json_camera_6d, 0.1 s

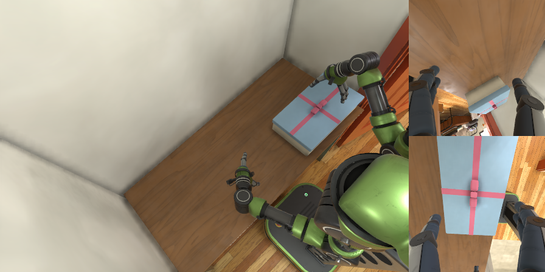R 556 -200 1121, 17 44 88, 77 50 -39, 126, tips 0 -75 146, 12 74 146, -12 74 146. L 214 157 1162, 39 -12 91, -33 -94 2, 126, tips 0 75 146, 12 -74 146, -12 -74 146. Base. Camera 1257, -15 -43 -89
{"right": {"position": [0.556, -0.200, 1.121], "rotation": [0.610, -0.749, 0.259, 0.775, 0.496, -0.393], "gripper": 0.126, "thumb": [0.000, -0.075, 0.146], "index": [0.012, 0.074, 0.146], "middle": [-0.012, 0.074, 0.146]}, "left": {"position": [0.214, 0.157, 1.162], "rotation": [-0.858, 0.314, 0.407, -0.334, -0.942, 0.022], "gripper": 0.126, "thumb": [0.000, 0.075, 0.146], "index": [0.012, -0.074, 0.146], "middle": [-0.012, -0.074, 0.146]}, "base": [0.000, 0.000, 0.000]}

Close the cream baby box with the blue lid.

{"done": true}
